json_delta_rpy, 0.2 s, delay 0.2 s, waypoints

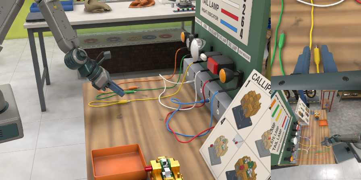R 558 -139 53, 69 -17 -70, -23 -97 1, 20. Camera 128 -1277 639, 36 83 -43, 91 -41 -3

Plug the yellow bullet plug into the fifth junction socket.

{"arm": {"position": {"x": -2.6, "y": -1.0, "z": -32.0}, "rotation": {"roll": 0.1, "pitch": -0.2, "yaw": -0.3}}}
